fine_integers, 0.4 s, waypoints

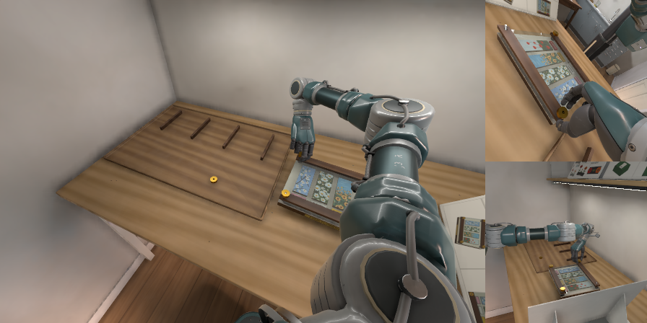R 384 -539 69, 0 0 -100, -79 62 0, 31, tips 15 24 125, 24 70 125, 6 70 125, -10 40 66, -21 39 60. Base. Head -38 46. Camera 117 -55 557, 55 -42 -72, -61 -79 0
38427,-53851,6879,13700,-28256,15,3127,1549,2355,12494,2375,6957,12524,611,7008,12539,-986,4028,6620,-2093,3913,5961,0,0,0,-6621,8044

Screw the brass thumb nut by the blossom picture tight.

38384,-54010,6811,13683,-28176,134,3168,1536,2366,12493,2376,6952,12526,609,7032,12539,-995,4036,6530,-2140,3913,5897,-16,-41,4,-6615,8045
